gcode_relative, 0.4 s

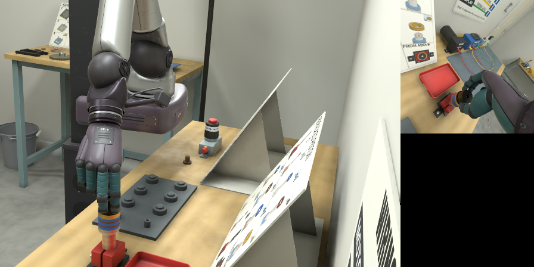R 120 -499 136, 0 0 -100, 24 -97 0, 27, tips 15 23 124, 24 64 126, 6 66 125, -10 41 63, -21 39 57. Base. Camera 354 -1195 536, -11 93 -34, 99 15 8

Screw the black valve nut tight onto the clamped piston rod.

G91 G1 X-0.8 Y-0.4 Z-1.1 A0.2 B-0.1 C-14.8 S12.0
M100 (thumb) -0.1 0.9 -0.3
M100 (index) 0.1 -1.6 -0.4
M100 (middle) 0.9 -0.9 -0.8
M100 (ring) 0.1 0.4 -4.2
M100 (little) 0.5 1.0 -2.7
